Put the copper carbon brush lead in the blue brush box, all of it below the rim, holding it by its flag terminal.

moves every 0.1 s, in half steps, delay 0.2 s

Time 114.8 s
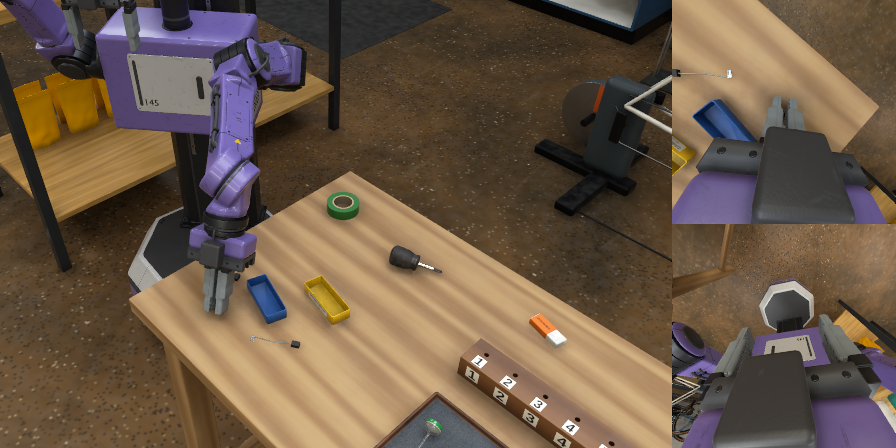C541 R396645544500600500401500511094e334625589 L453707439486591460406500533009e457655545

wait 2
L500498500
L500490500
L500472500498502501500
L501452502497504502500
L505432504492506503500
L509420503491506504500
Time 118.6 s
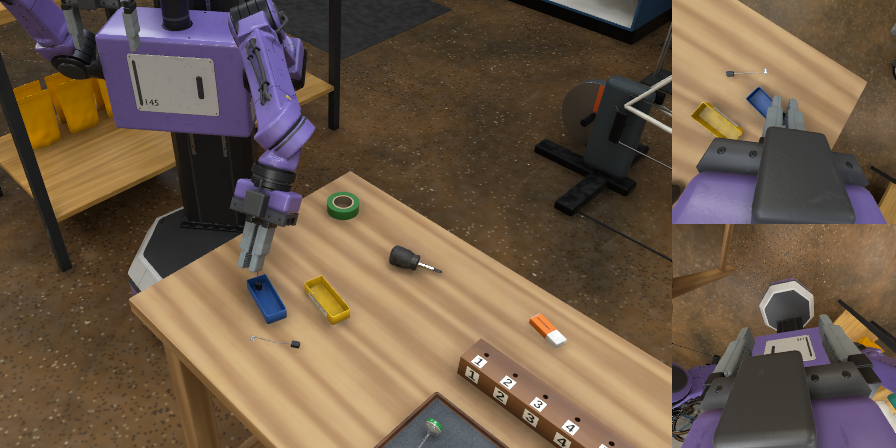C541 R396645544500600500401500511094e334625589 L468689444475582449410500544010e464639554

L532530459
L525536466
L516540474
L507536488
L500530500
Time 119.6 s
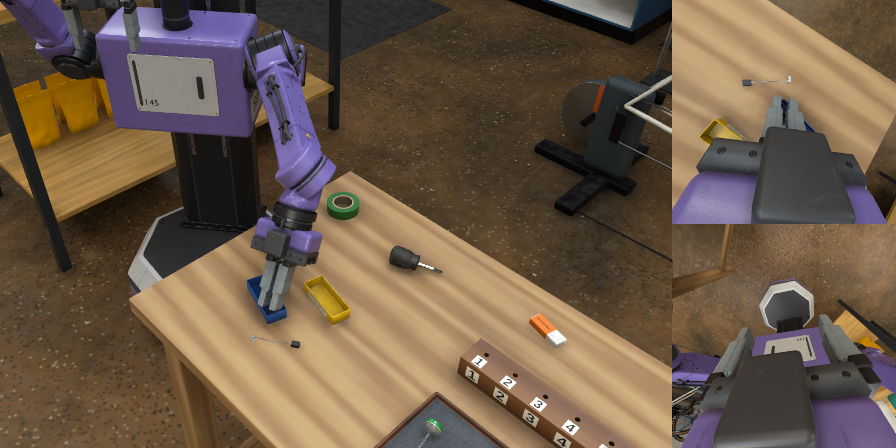C541 R396645544500600500401500511094e334625589 L475701436475582449410500544010e471650546

hold
hold
hold
hold
hold
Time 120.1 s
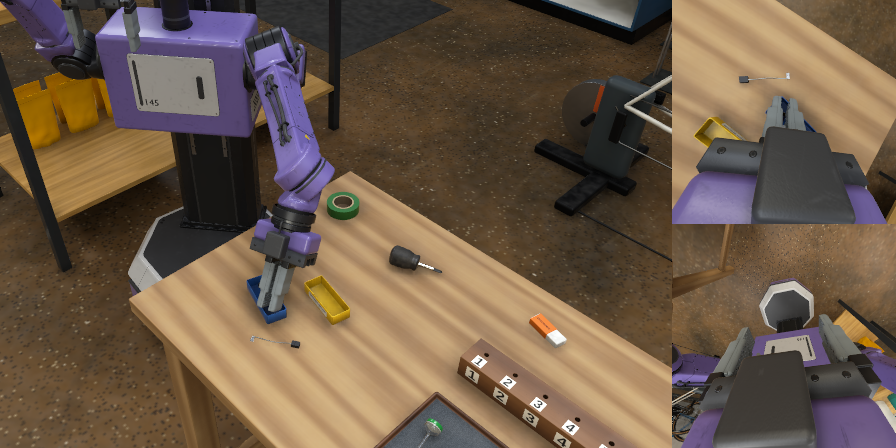C541 R396645544500600500401500511094e334625589 L475702436475582449410500544010e471649546

L500500500500500500510
L500500500500500500504
L500498500
L500490500
L502478503
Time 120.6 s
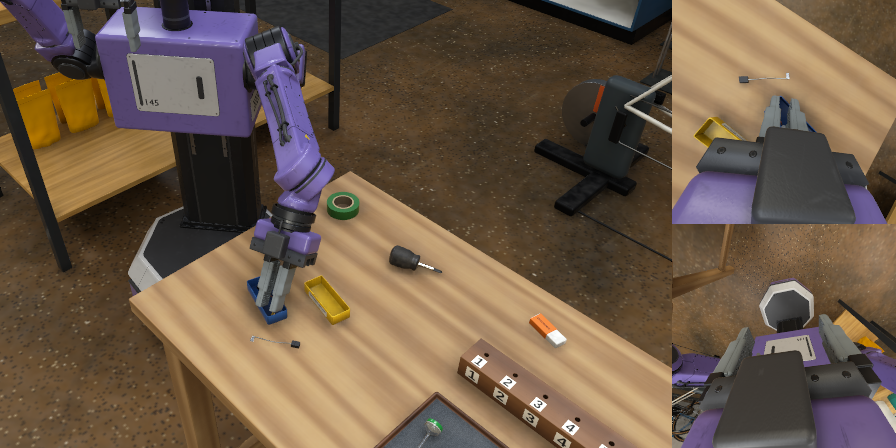C541 R396645544500600500401500511094e334625588 L475702436475582449410500544014e471649546

L505458511e495484511
L509440523500500500540
L517422542500500500540
L523414559500500500540
L531416571500500500540
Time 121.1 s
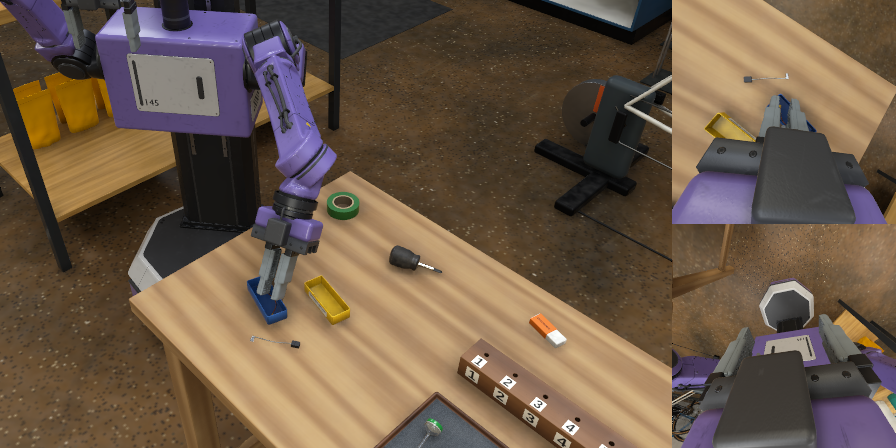C541 R396645544500600500401500511094e334625588 L476695438475582449410500544031e470647548

L533428572500500500539
L526446560
L518464544
L510480525
hold
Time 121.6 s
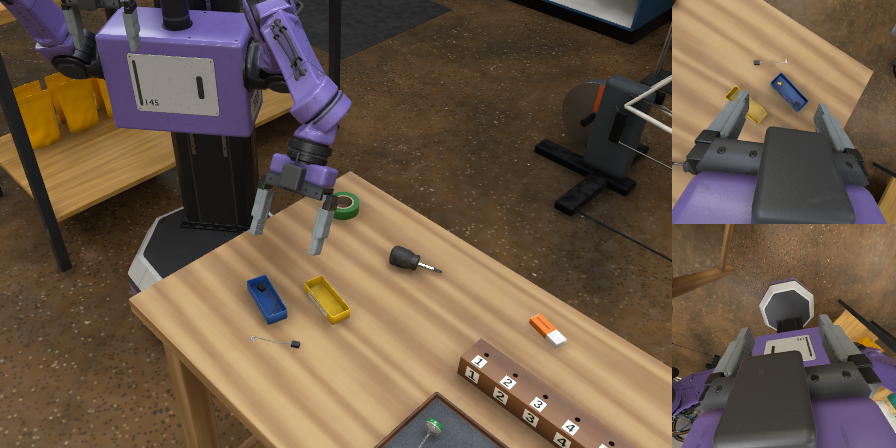C541 R396645544500600500401500511094e334625588 L481680451475582448410500544094e470634559

hold
hold
hold
hold
hold
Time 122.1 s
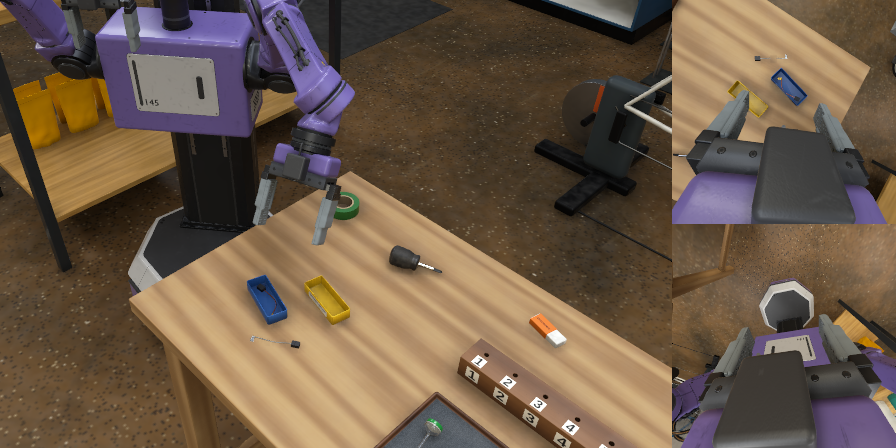C541 R396645544500600500401500511094e334625588 L482678454475582448410500544094e470631562

hold
hold
hold
hold
hold
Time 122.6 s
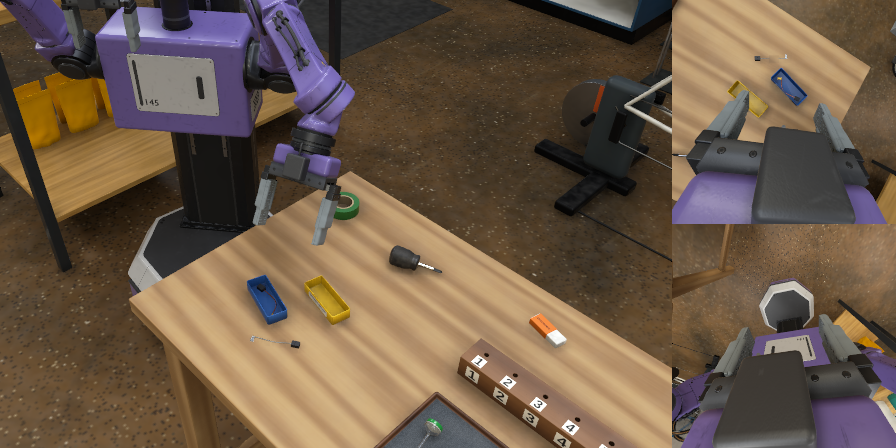C541 R396645544500600500401500511094e334625588 L482678454475582448410500544094e470631562

done
